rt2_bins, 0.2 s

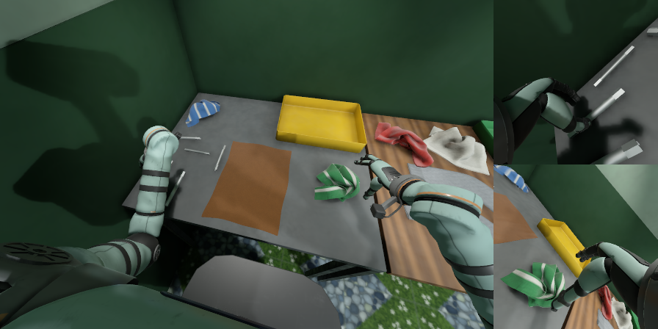R 449 -221 942, 29 7 -96, 93 23 29, 81, tips 13 -10 103, 18 89 104, 3 90 105. L 396 443 838, 0 0 -100, 9 -100 0, 36, tips 13 -15 104, 18 -64 105, 4 -64 105. Base. Head 14 49. Camera 120 19 1382, 56 16 -81, 25 -97 -3

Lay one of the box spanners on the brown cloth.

0 128 128 128 128 128 128 0 128 128 128 128 128 128 128 128 128 127 128 116 128 128 128 138 128 128 128 128 128 128 128 128 128 128 128 128 128 128
